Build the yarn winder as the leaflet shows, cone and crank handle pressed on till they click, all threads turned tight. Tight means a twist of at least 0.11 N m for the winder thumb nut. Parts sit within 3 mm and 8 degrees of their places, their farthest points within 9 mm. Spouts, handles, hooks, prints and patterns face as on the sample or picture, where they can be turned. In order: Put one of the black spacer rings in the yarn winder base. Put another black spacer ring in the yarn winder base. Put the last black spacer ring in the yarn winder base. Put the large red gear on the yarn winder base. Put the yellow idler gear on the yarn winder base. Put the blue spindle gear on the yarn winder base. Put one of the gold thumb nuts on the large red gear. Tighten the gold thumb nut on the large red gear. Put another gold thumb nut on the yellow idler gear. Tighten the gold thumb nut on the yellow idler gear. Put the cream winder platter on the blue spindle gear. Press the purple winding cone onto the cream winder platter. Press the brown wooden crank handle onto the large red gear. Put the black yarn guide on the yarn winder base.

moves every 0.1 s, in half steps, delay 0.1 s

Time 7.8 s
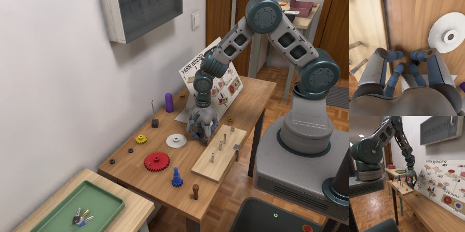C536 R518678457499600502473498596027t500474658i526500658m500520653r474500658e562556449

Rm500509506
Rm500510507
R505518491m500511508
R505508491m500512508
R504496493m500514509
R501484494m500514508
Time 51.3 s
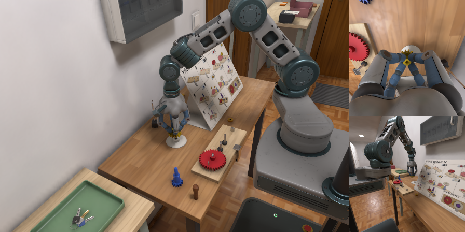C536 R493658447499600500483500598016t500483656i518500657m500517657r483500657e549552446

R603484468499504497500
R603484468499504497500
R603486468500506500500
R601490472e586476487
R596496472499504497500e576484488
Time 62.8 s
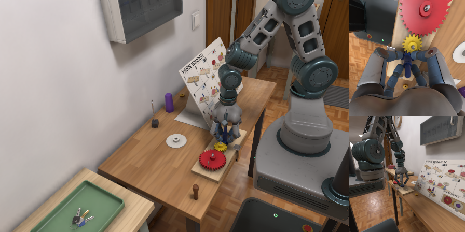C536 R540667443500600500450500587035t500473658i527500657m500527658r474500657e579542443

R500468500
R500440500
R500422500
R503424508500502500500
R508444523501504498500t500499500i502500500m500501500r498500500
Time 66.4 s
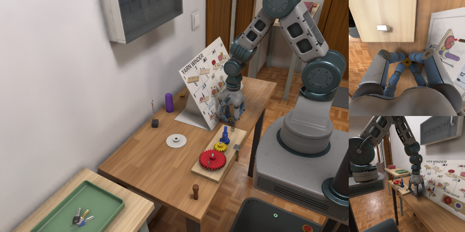C536 R553679484500600500476500597022t500481658i520500658m500522658r480500658e580550464

R500480500t500510496r511500494
R492462489500496500500
R476448476498488499500
R459442458499478497500
R444444443497472496500
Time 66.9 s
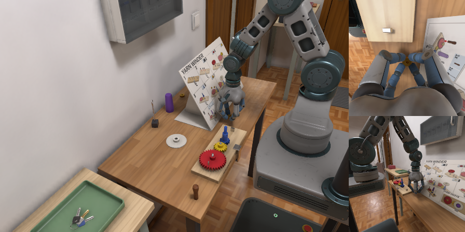C536 R551672482500600500473500596019t500482658i519500657m500520658r480500657e583546461

R436450432497468496500
R434456429496464498500
R435462425496462498500
R441468424496464498500
R447476420498464499500
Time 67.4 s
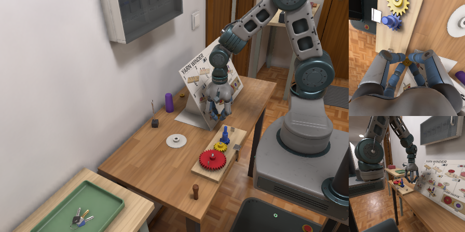C536 R535659465502600498446503584019t500482658i519500657m500520658r480500657e580541452

R455484418497462501500e482502475
R466490414497462501500
R480498413499462502500
R488506412501464503500
R494510413501464503500
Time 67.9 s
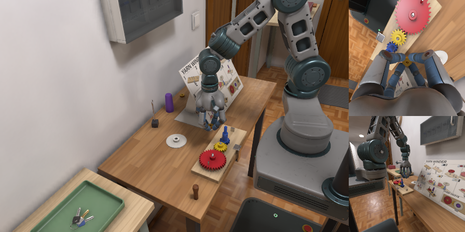C536 R524656441503600498419503559019t500482658i519500657m500520658r480500657e574541443

R500512414500464504500
R504516416500464504500
R504516428501468503500
R503512447501476503500
R502506471499486502500
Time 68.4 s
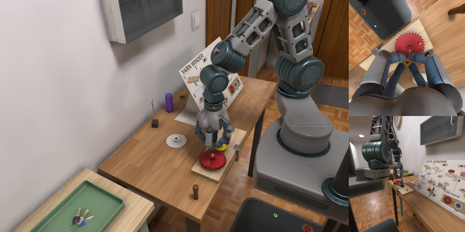C536 R524659422500600500406500534019t500482658i519500657m500520658r480500657e571541437

R501502489
hold
R500500500
hold
hold
R499506502
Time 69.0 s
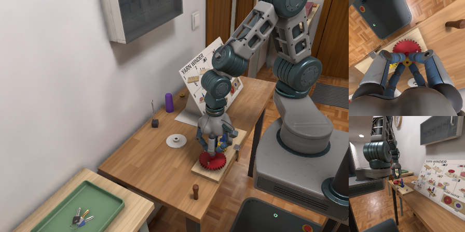C536 R525660418500600500404500528019t500482658i519500657m500520658r480500657e570541436

R501510503
R501512503
R499510502
R500516500
R500520500
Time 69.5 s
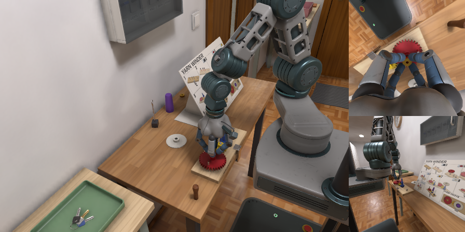C536 R525662418500600500404500528019t500482658i519500657m500520658r480500657e568542435

R500516500
hold
hold
R502504501501546498500t500510495i485501492m501484492r512501494e505508496
R502504501501594498500t500512494i482501490m501481490r515501492
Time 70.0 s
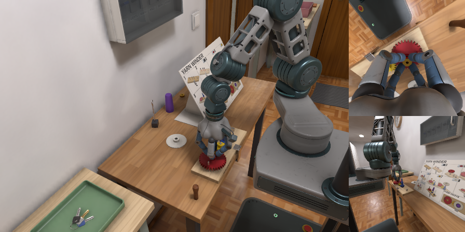C536 R524665418499600500404500528019t500482658i519500657m500520658r480500657e566543435

R502504501500616500500i481501490m501480490r516501492
R502504501500618500500m501480490r516501492
R504502502500618500500i482501490m501481490r516501492
R504502502500618500500
R504502502498618499500e495500502
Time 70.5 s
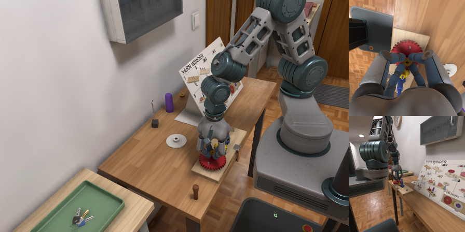C536 R524665418499600500466500594019t500483657i518500657m500520657r481500656e568544434

R504502502499618497500
R504504502499618497500i481501490m501481490r515501492
R504502500501610498500i481501490m501481490r515501492
R504502500500572500500i481501490m501481490r515501492
Ri481501490m501481490r515501492
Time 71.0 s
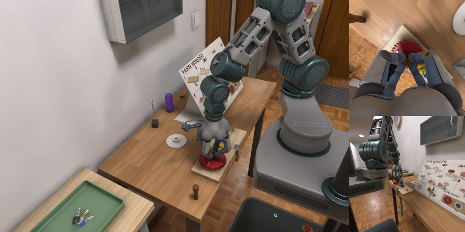C536 R524665418500600500562500578019t500482657i519500657m500520657r481500656e568544434

R506502501500506500500i481501490m501481490r515501492
Ri481501490m501481490r515501492
Ri481501490m501481491r515501492
R504502500t500506498i490500496m501490496r508500497
R504504502t500501500i499500500m500501500r499500500
R504504502501476498500t500498500i502500500m500502500r498500500
R502504501501436498500t500496500i504500500m500504500r496500500
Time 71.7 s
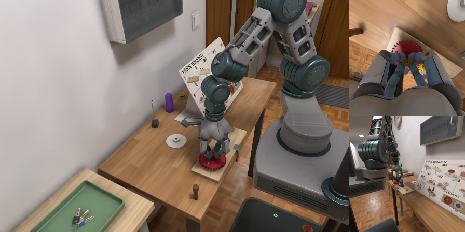C536 R524665418499600500572501570020t500481658i519500658m500520658r480500657e569544434

R502504501501404498500t500496499i504500499m500504499r496500499
R502500501500392500500m500503500r496500500
R500500500500392500500r501500500
R500500500500392500500t500498500i501500500r500500501
R498500499500390500500
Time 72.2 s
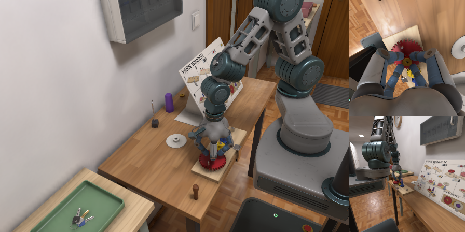C536 R524665418500600500493500600029t500477657i524500657m500525657r476500656e566543434

R500500500500390500500i501500501r499500501e497498501
R500500500500392500500
R502500501500392500500r499500500
R500500500500392500500
R500500500500392500500
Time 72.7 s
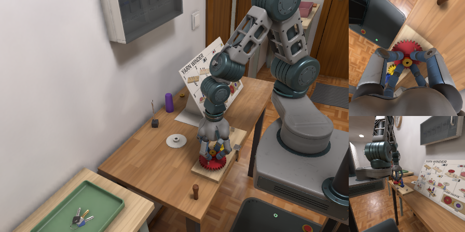C536 R524665419500600500419500558031t500475657i525500658m500525657r475500657e565542435

R500500500500390500500
R500500500500390500500
R500500500502392501500
R500500500502392501500e501500498
R500500500500392500500
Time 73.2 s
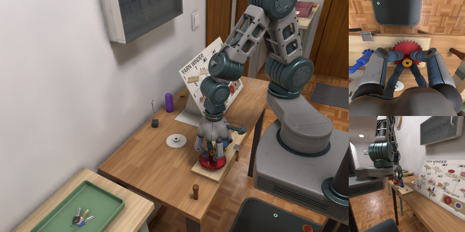C536 R524665419500600500410500456031t500475657i525500658m500525657r475500657e563541435

R500500500500392500500
R498500499500390500500
R500500500502390501500
R500498500502392501500
R500500500500392500500e504502500
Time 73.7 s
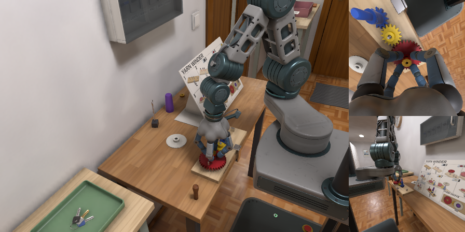C536 R524665418500600500486500401031t500475657i525500658m500525657r475500657e562540435

R500500500500392500500
R502500501500392500500
R500500500500390500500
R498500499500390500500
R502500501502392501500e503500499
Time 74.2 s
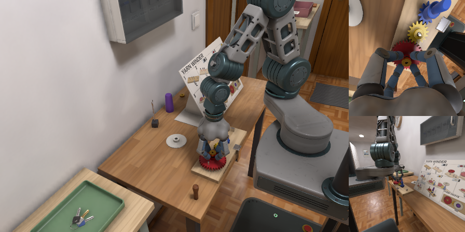C536 R524665418500600500574500433031t500475657i525500658m500525657r475500657e561540435

R500500500502392501500e510506498
R500502500500414500500
R500504500500456500500
R499506502500496500500t500505500i494500500m500495500r504500500
R500504500500522500500
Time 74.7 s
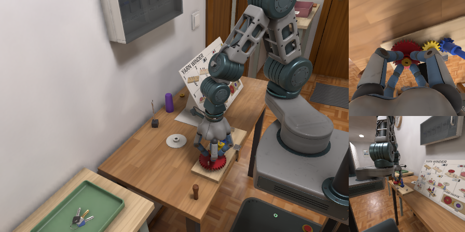C536 R524666418500600500600500495031t500475657i525500658m500525657r475500657e562541435

R502500501500552500500t500505500i494500499m500495500r504500500
R500500500500586500500i494500499m500495500r504500500
R500500500500608500500t500500499i499500500m500495500r505500500
R500500500500616500500t500503498i496500498m500496498r503500498e509506500
R500500500500616500500t500507497i490500495m500491495r509500496
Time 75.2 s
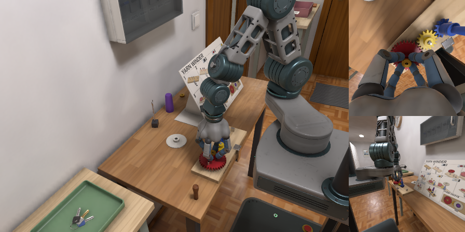C536 R524666419500600500576500435022t500479658i520500658m500520658r479500658e562542434

R500500500500616500500t500511496i484500492m500485492r514500493
R500500500500616500500t500510496m500485492r515500493
R500500500500618500500
R500498500500618500500m500485492e512506499
R499498502500616500500
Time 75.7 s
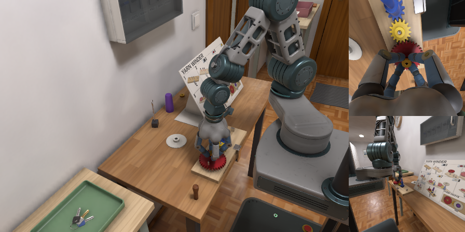C536 R524666418500600500492500400019t500481657i518500657m500519657r480500657e563542434

R499500502500616500500r514500493
R499500502500616500500
R501498503500618500500
R501498503500618500500
R501500503500616500500e514508499
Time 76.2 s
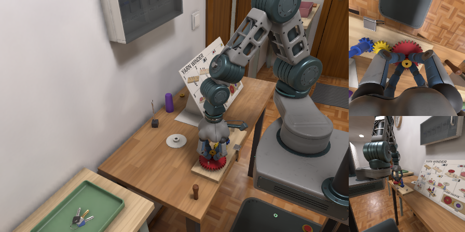C536 R524666418500600500410500457019t500481657i518500657m500519657r480500657e565544434

R501498503500616500500
R501498503499616502500e504500502
R501500503500616500500
R502498501500618500500
R502498501500618500500
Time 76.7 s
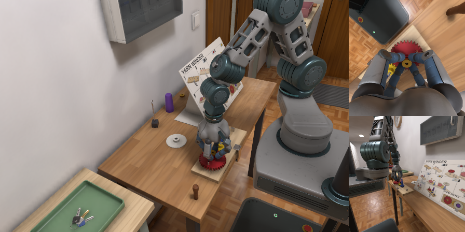C536 R524666418500600500423500564019t500481657i519500657m500519657r480500657e567545434

R502498501500616500500
R502498501500616500500
R502498501500616500500e496494503
R502498501500616500500
R502498501500616500500
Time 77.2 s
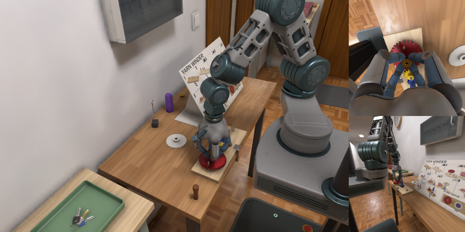C536 R524666419500600500517500599019t500481657i519500657m500519657r480500657e567545434

R502498501500618500500
R502498501500592500500
R502498501500548500500
hold
hold
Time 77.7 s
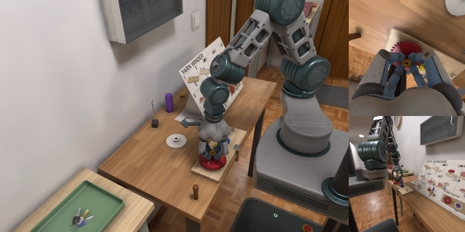C536 R524666419500600500579500561019t500481657i518500657m500519657r480500657e568545433

hold
R502494501t500505498i492500497m500492497r507500497
R502492501500492500500t500501500i500500499m500501500r499500500
R502492501500456500500t500498500i502500500m500502500r498500500
R501494498500414500500t500496500i504500500m500504500r496500500
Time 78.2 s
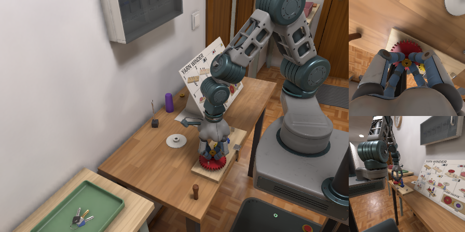C536 R524666419500600500575500566022t500479658i520500658m500520658r479500658e568545434

R501498498500392500500t500497499m500504500
R500500500500390500500r498500500
R499500502500390500500i502500500
R500500500500390500500t500499500m500501500e495496502
R498500499500388500500m500501500r499500500
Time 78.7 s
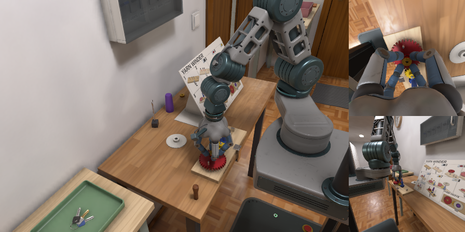C536 R524665419500600500481500598029t500476657i524500658m500524658r476500657e566543435

R500500500500388500500
R500500500500390500500
R500500500500390500500
R500498500500390500500e500502500
R500500500500390500500
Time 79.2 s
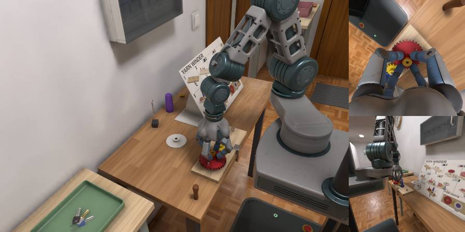C536 R524665419500600500412500547031t500475657i524500658m500525658r475500657e564542435

R500500500502388501500
R498500499502388501500
R500500500500390500500
R502500501500390500500
R500500500500390500500
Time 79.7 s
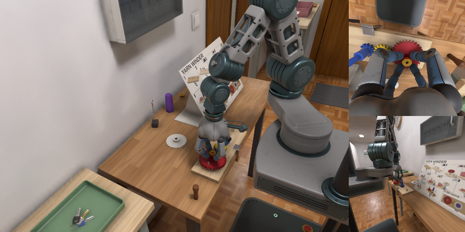C536 R524665419500600500412500452031t500475657i524500658m500525658r475500657e563541435

R498500499500390500500
R500500500500388500500
R500500500502388501500
R500500500502390501500
R500500500500390500500e504502500
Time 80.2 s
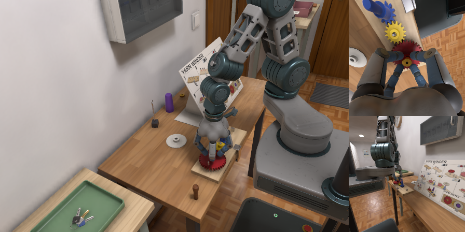C536 R524665419500600500503500400031t500475657i524500658m500525658r475500657e561540435

R500500500500390500500
R502498501500390500500e506504501
R500500500502388501500
R500500500500388500500
R500500500500390500500
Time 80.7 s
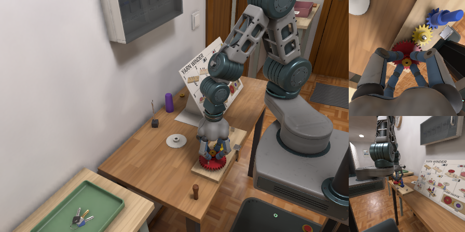C536 R524665419500600500580500440031t500475657i524500658m500525658r475500657e562541435

R498500499500398500500
R500504500500434500500
R502506501t500504500i494500499m500495500r505500500
R502506501500510500500
R500502500500534500500t500504500i494500500m500495500r505500500
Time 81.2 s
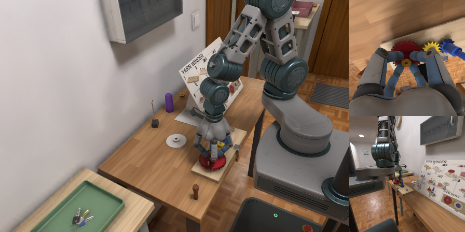C536 R524666419500600500600500491025t500478657i521500657m500522658r478500658e560540434

R500500500500570500500i495500500m500495500r502500500
R500500500500600500500t500499500i501500500m500495500r500500499e511504501
R500500500500614500500t500503498i495500497m500495497r506500497
R500500500500616500500t500507497i489500494m500489494r512500495
R498500499500616500500t500511495i484500492m500485491r517500492
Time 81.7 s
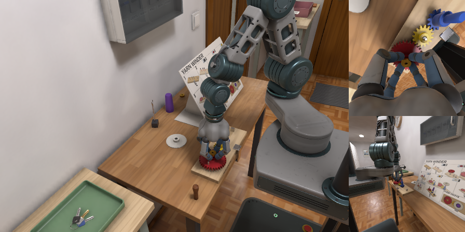C536 R525666419500600500568500427022t500479657i519500657m500519658r479500657e561541435

R500500500500616500500i486500493
R499500502500616500500t500509496i486500493
R499498502500618500500
R499498502500618500500e511506501
R499498502500616500500
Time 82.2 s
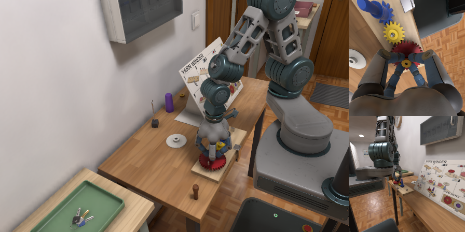C536 R524666418500600500471500404020t500480656i518500657m500519657r480500657e562542434

R501498503500616500500
R501500503500616500500
R501498503500618500500
R501498503500618500500e510506498
R501498503498616499500
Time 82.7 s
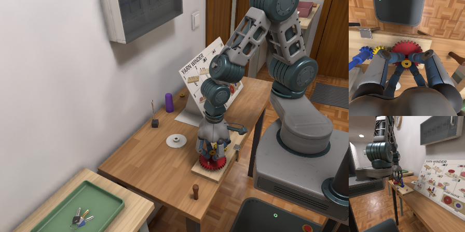C536 R524666418499600500403499476020t500480656i518500657m500519657r480500657e564543434

R503498504498616499500
R501498503498616499500
R504498502501618498500
R504498502501618498500e513508498
R504498502500616500500
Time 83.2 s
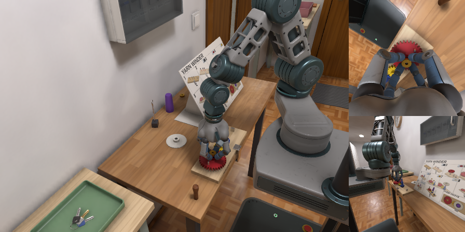C536 R524667418500600500431500572019t500480656i518500657m500519657r480500657e565544434

R504498502500616500500
R504498502500616500500
R502498501500616500500
R503498499500616500500i486501493m500487493r516501492e495494502
R503498499500618500500
